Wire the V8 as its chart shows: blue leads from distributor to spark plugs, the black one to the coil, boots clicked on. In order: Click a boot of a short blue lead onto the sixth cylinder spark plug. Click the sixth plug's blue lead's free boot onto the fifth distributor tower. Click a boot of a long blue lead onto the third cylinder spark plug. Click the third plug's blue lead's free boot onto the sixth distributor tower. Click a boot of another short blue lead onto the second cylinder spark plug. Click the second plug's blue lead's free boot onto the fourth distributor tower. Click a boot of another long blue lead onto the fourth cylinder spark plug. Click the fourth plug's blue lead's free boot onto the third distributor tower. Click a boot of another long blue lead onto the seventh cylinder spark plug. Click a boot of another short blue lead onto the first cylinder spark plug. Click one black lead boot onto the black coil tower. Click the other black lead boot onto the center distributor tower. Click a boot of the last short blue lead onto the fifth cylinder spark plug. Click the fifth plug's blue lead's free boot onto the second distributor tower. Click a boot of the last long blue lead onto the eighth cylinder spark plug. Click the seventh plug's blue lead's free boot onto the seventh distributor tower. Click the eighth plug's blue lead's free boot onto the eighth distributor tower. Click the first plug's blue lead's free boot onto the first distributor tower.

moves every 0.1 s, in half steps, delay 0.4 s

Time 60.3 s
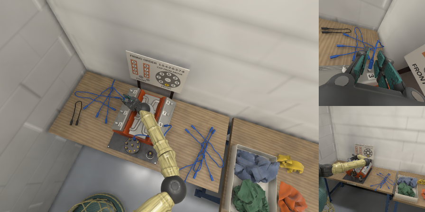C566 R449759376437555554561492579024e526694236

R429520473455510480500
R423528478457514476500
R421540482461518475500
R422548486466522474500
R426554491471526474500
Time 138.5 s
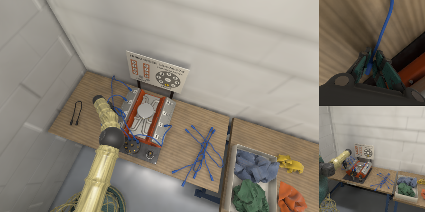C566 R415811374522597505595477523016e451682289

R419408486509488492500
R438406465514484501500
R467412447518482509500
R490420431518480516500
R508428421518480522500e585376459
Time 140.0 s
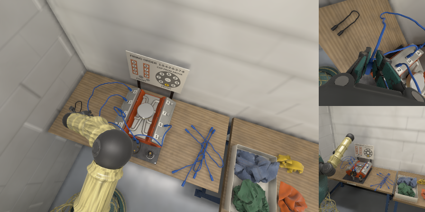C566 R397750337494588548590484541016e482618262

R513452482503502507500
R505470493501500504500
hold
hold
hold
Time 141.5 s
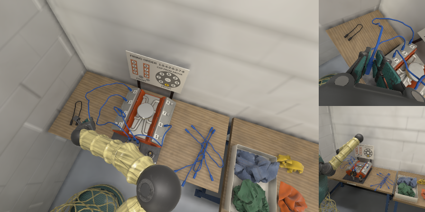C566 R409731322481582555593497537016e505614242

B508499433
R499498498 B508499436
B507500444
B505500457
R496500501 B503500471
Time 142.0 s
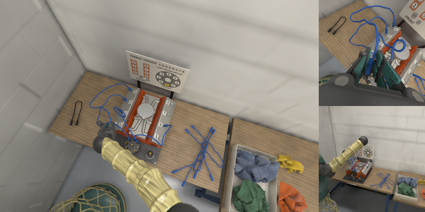C566 R443731314492582557598497518016e521614216

R494498502
R493498503
R495500504
hold
hold
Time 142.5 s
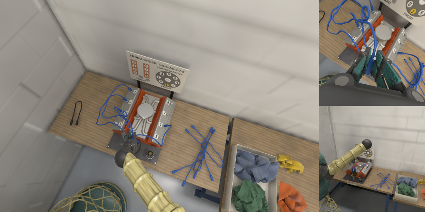C566 R472731301502581558600497500016e531614190

hold
hold
hold
hold
R503480497508500501500
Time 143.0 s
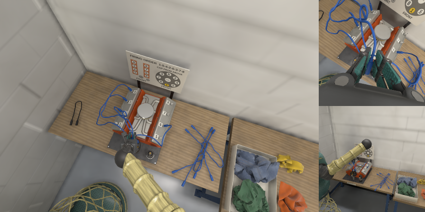C566 R472731301503582558600497499016e531614190

R509462492516502500500
R520462484520502502500
R528476477523504502500
R533496471525502505500
R536512468526500507500
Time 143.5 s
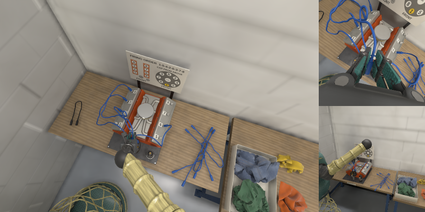C566 R472730301503580560600497499016e532614188

R531524465529496507500
R524530463532494508500
R518534465532490508500
R512536467531488506500
R506538469529488507500
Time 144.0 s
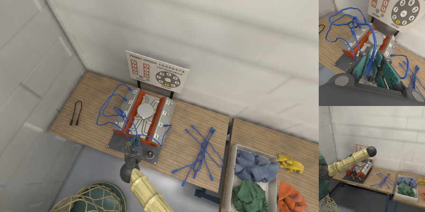C566 R480726294501564576600501497016e549637164

R502538470528490506500e513608427
R499540473527492504500e506592444
R494540477525494503500e504580458
R492542478523496500500
R491544479523498500500e495578475
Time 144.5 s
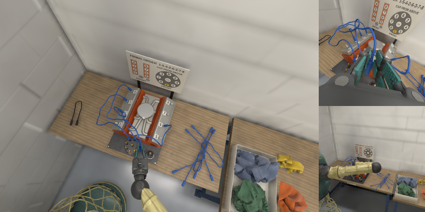C566 R484735285491542590600507507016e557669141

R488548482524502498500
R486550486525504495500
R483550495525506495500
R482548509526508497500
R484540534522506498500
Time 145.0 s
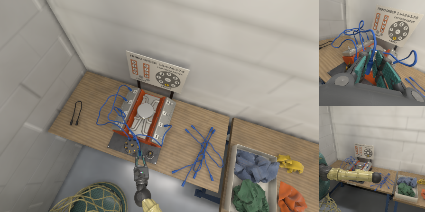C566 R483745279487523596599506512016e557685134

R487532551513502500500
R491524559
R493520552
R497510531500502500500
hold
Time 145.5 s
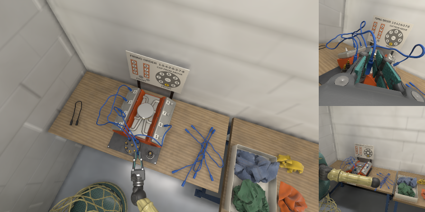C566 R479758282493500600600500507016e555707144

hold
hold
hold
hold
hold
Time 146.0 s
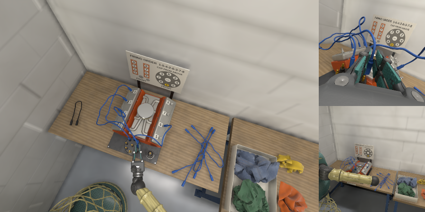C566 R478761291493499600600500507016e554709152

hold
R497502500
R497506503
R497510503503500500500
R497510503
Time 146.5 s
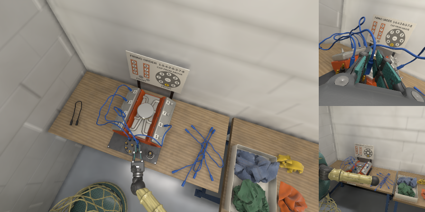C566 R478761291493499600600500507016e554709152

R496510501503500500500
R496510501
R498512501
R498510501
R500510500
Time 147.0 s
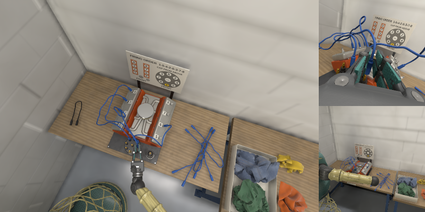C566 R478763291493498600600500507016e553711153

R500510500
R500512500
R497512500
R497512500
R500512500
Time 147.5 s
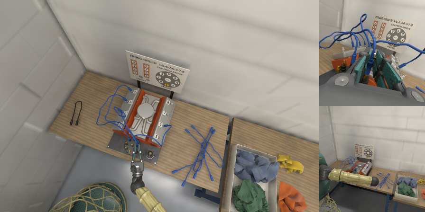C566 R477766291493498600600500507016e553712154

R500514500
R499516498
R499516498
R499518498
R499520498e496512495
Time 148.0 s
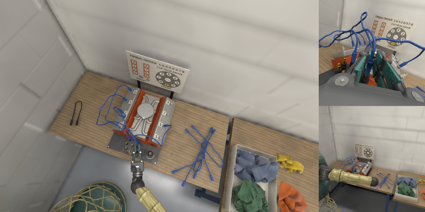C566 R477769292493496600600500507016e552714155

hold
R500512497
hold
hold
hold
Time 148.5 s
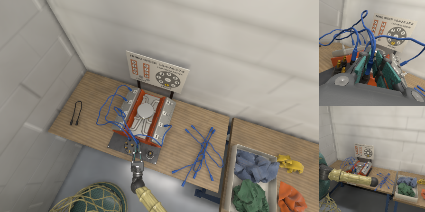C566 R477771291494496600600500506016e552716155

R500504500
R500496500
hold
R499494498
hold
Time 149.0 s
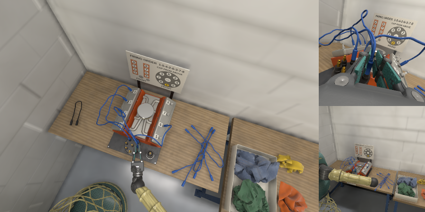C566 R477771291493496600600500507016e552716155

hold
hold
R499498498
hold
hold
hold
